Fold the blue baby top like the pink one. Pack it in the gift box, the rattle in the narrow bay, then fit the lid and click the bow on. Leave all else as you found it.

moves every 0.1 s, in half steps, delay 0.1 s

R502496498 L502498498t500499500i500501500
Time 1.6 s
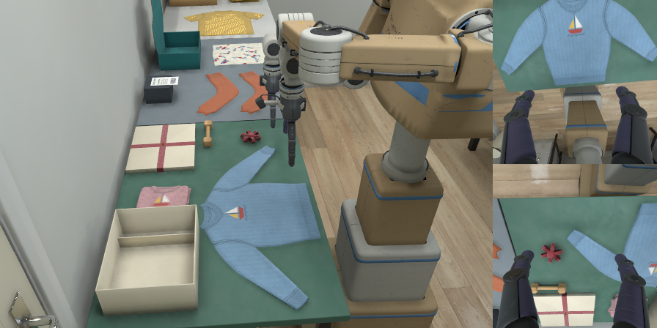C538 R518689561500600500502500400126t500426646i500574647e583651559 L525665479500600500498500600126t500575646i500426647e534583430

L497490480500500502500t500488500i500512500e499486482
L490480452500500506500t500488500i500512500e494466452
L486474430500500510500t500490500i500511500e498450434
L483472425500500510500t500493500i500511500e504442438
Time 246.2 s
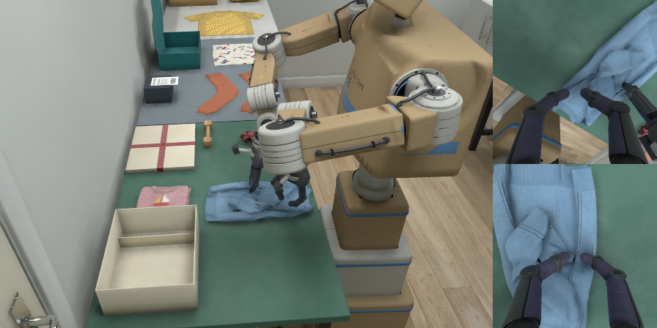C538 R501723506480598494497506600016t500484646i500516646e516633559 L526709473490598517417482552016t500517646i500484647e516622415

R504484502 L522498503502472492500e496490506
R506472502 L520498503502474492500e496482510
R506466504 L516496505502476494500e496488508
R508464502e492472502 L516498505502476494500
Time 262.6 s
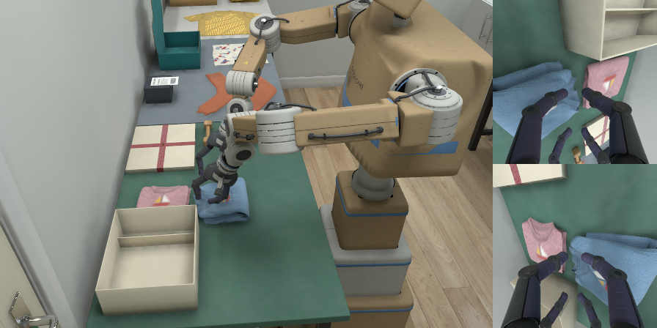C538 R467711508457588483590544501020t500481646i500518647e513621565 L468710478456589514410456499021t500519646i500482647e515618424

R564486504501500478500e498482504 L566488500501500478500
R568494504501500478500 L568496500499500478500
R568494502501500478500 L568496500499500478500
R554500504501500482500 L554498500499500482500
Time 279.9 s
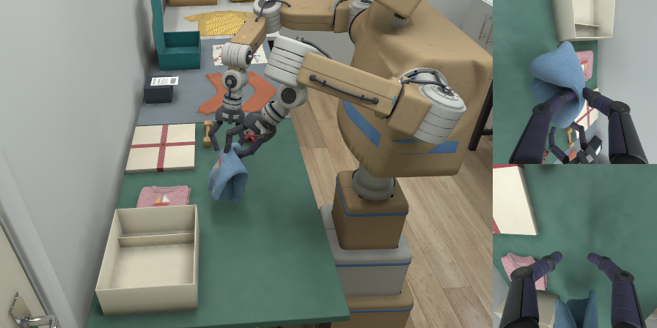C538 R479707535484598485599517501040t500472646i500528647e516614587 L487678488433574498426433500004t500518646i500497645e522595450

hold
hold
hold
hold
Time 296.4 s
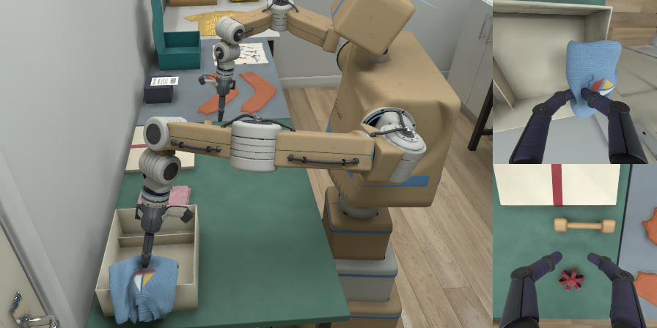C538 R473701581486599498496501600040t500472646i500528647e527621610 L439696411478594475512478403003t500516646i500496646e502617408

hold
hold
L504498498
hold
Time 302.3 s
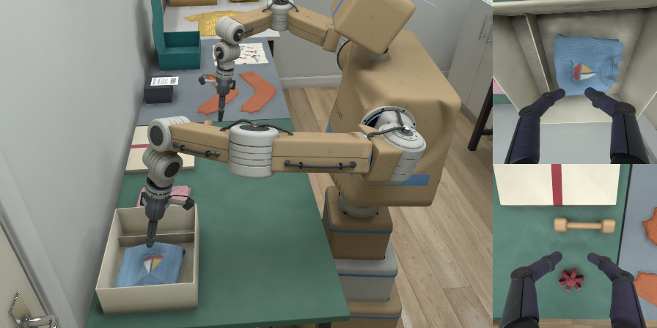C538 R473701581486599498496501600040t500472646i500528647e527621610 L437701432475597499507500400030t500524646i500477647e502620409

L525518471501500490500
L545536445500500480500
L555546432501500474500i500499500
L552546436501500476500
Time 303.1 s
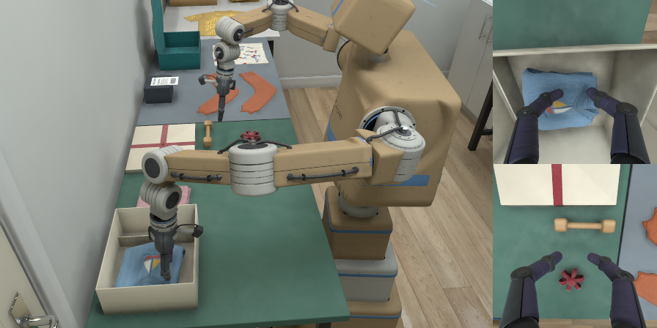C538 R473701581486599498496501600040t500472646i500528647e527621610 L448714418494600499506500400036t500527646i500474646e502627404

L504532500
L504532500
L504518498
L504502500
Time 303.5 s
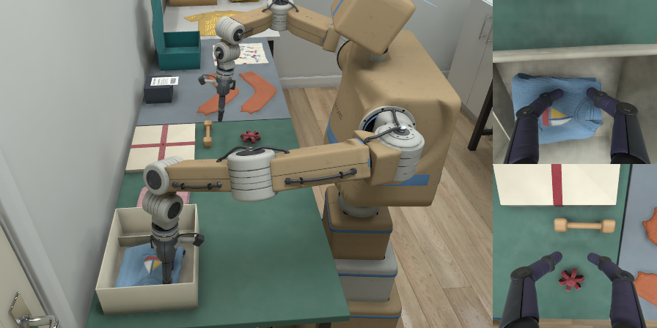C538 R473701581486599498496501600040t500472646i500528647e527621610 L448722418495600499507499400036t500527646i500474646e502632406

L504482500
L504464500
L504454500
L506456503
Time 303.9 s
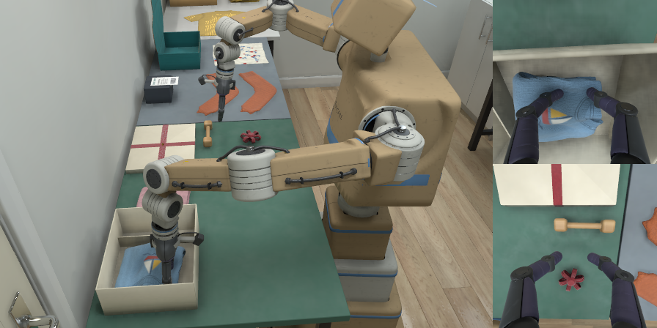C538 R473701581486599498496501600040t500472646i500528647e527621610 L448719418494600499506500400036t500527646i500474646e502630405

L505468530
L502480556
L502486572
L503492568
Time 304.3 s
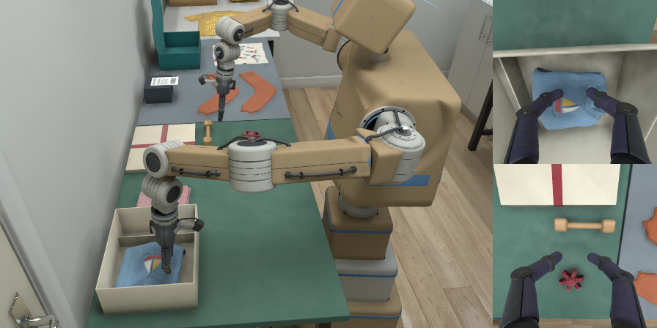C538 R473701581486599498496501600040t500472646i500528647e527621610 L448712424494600499506500400036t500527646i500474646e501627408

L504514542
L505536512
L504548498
L504544496
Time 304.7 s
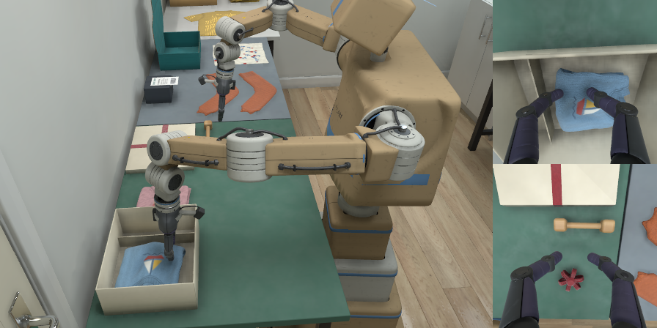C538 R473701581486599498496501600040t500472646i500528647e527621610 L448715434495600499507499400036t500527646i500474646e500629416

L504528498
L506506499
L506486497i500499501
L506470497
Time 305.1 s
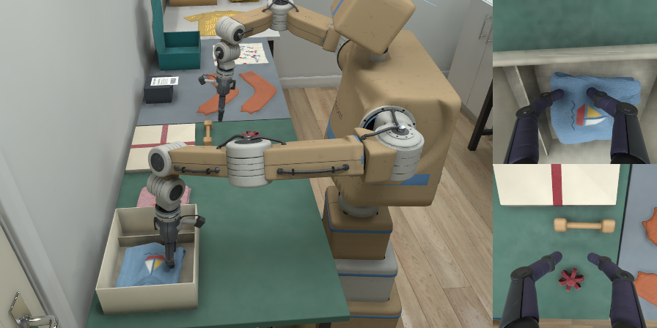C538 R473701581486599498496501600040t500472646i500528647e527621610 L448721434494600499507500400035t500527646i500475646e500633417

L506458497i500499501
L502458498500500502500e498468498
L486468497499500512500e501478490
L466480498500500522500e505490485
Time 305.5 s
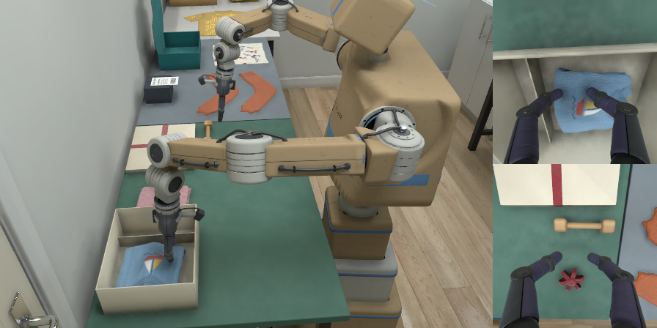C538 R473701581486599498496501600040t500472646i500528647e527621610 L447714433494600499506500400037t500527646i500473647e500628415

L455488497501500526500i500501500e503498488
L455494497499500526500e499506490
L474512499500500518500
L494534499
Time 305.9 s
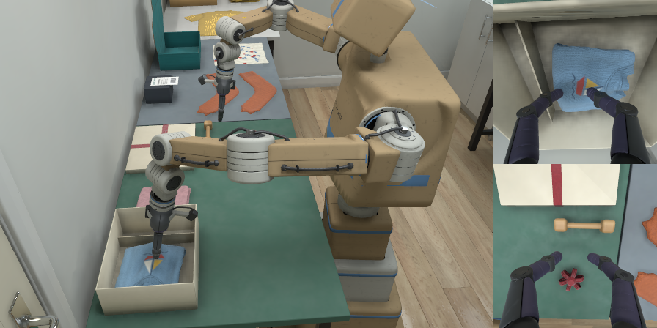C538 R473701581486599498496501600040t500472646i500528647e527622610 L438712433477597499506500400036t500527646i500474647e501626411

L500544498
L504548498
L504528498500500502500
hold
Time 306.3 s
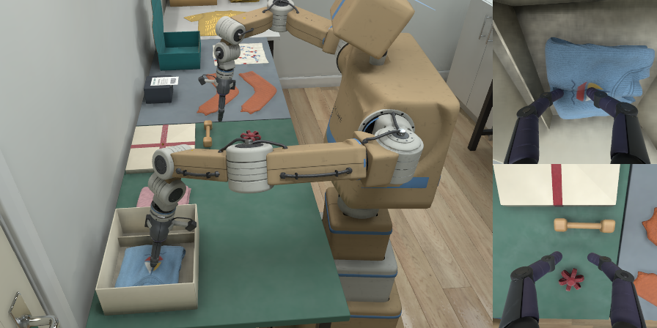C538 R473701581486599498496501600040t500472646i500528647e527622610 L436721433474597499506501400036t500526646i500474647e500633412

hold
Lt500501501
hold
hold
L506488497i500499500
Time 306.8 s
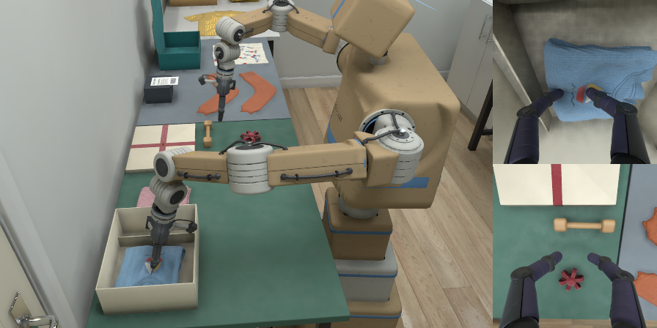C538 R473701581486599498496501600040t500472646i500528647e527622610 L436721433473596499507500400035t500526646i500474647e500633411

L506470497
L504460498t500501501
L500456498500500502500t500501500
L484468498501500510500t500500499
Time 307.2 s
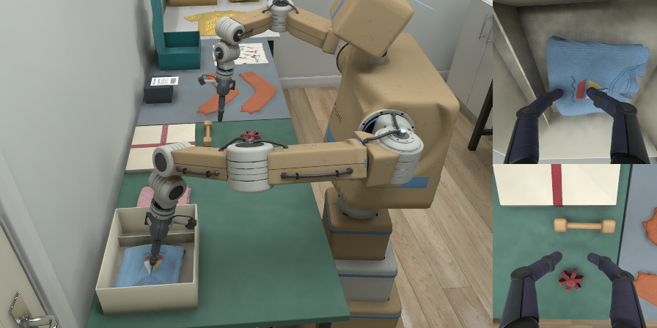C538 R473701581486599498496501600040t500472646i500528647e527622610 L436716433473596499507500400037t500527647i500473647e501630410

L463480494500500520500i500501500
L451490491499500524500
L451494491499500524500
L471514495500502516500
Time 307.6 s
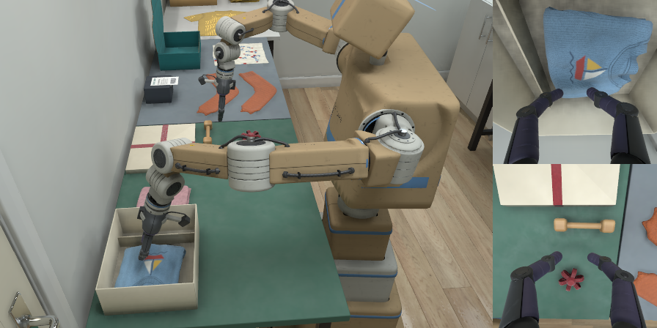C538 R473701581486599498496501600040t500472646i500528647e527622610 L429712432462593499506501400036t500527646i500474647e501629409

L492536497
L502548498
L504544498
L504526498500500502500
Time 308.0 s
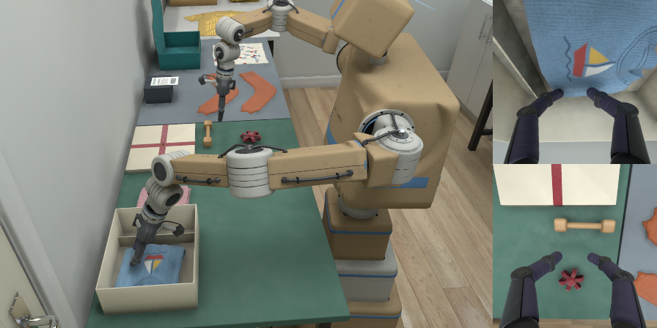C538 R473701581486599498496501600040t500472646i500528647e527622610 L424718432456590499506501400036t500527646i500474647e501634410

L504504500
L504482500i500499500
L504466500
L504456500
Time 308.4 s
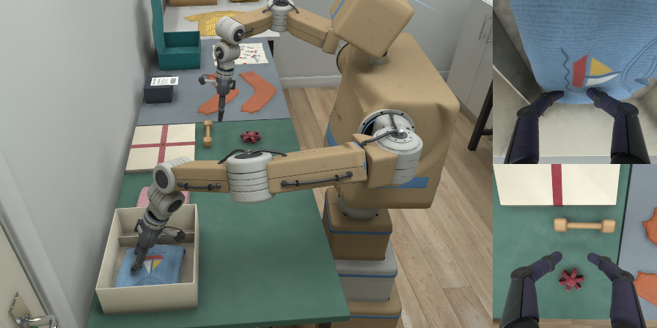C538 R473701581486599498496501600040t500472646i500528647e527622610 L424721432456590499506501400036t500527646i500475647e501636410

L505458493
L509468469500500498500
L514482442502500496500
L515486428502500496500e510484459
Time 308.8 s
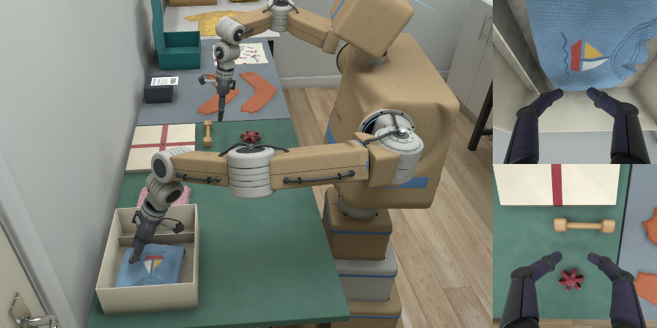C538 R473701581486599498496501600040t500472646i500528647e527622610 L425713429456590498506501400036t500527646i500474647e501631406

L515490430500500496500
L511506455500500496500
L506526485
L504532500
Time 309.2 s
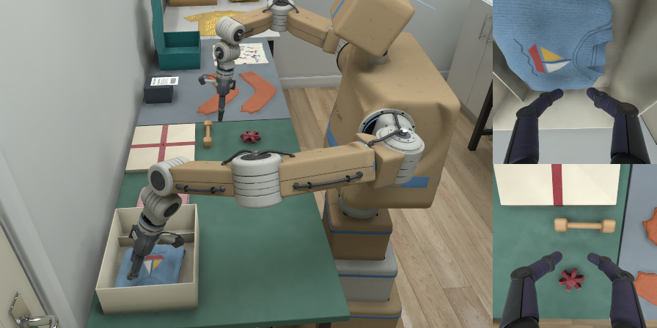C538 R473701581486599498496501600040t500472646i500528647e527622610 L427712417459591499506501400037t500527646i500474647e504629398

L502532500
L504532498
L504530500
L504518500
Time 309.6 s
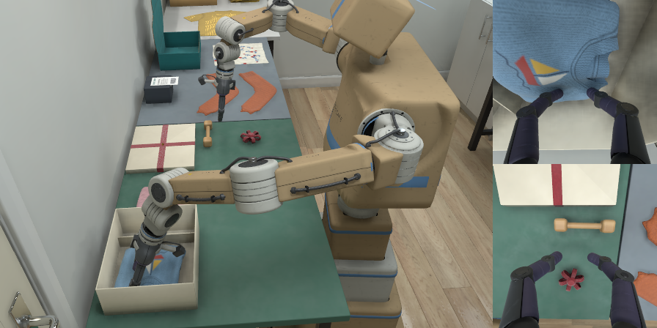C538 R473701581486599498496501600040t500472646i500528647e527622610 L427720416459591499506501400037t500527646i500474647e503633399

L504502500
L504480500
L504462500
L504454500
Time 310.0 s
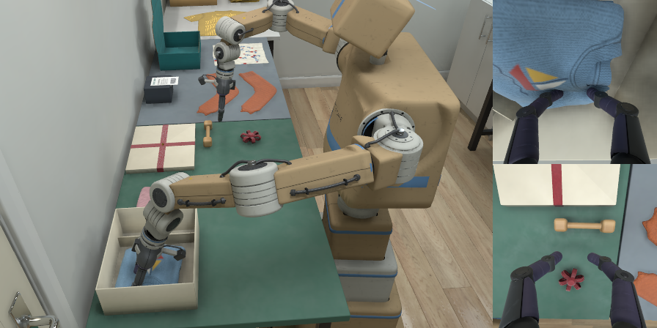C538 R473701581486599498496501600040t500472646i500528647e527622610 L427721416459591499506501400036t500527646i500474647e503634399

L506452501
L515448506499500494500
L526444513501500488500
L532442519500500484500
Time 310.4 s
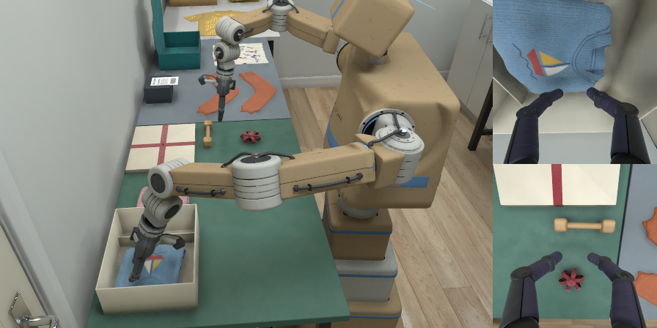C538 R473701581486599498496501600040t500472646i500528647e527622610 L428711417460592499506501400036t500527646i500474647e504628397

L532442519500500482500
L532442517500498482500
L530446517500498484500
L523464510
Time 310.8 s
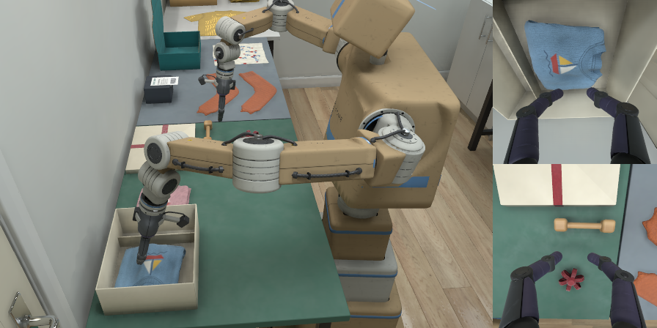C538 R473701581486599498496501600040t500472646i500528647e527622610 L434700421471596499506501400036t500527646i500474647e504620401

hold
L506498497500500498500
hold
L504498500
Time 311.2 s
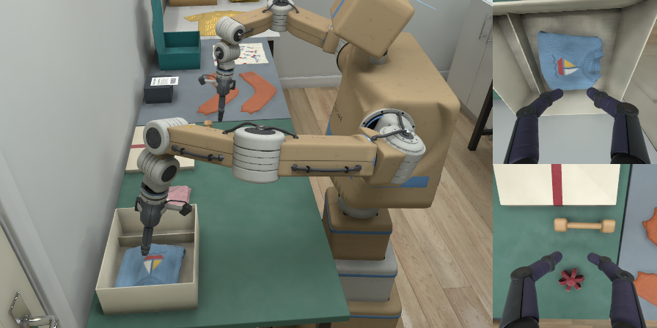C538 R473701581486599498496501600040t500472646i500528647e527622610 L437696422475597499507500400036t500527646i500474647e504618403

Rt500499500i500501500
Rt500488502i500511501
Rt500464501i500536500
Rt500444490i500554492
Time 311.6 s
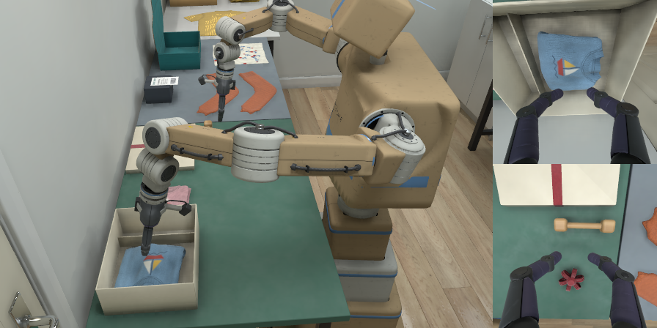C538 R473701581486599498496501600055t500463648i500535648e527622610 L437696422475597499506500400036t500527646i500474647e504618403

Rt500446481i500560480
Rt500465482i500541481
Rt500483489
Rt500491493
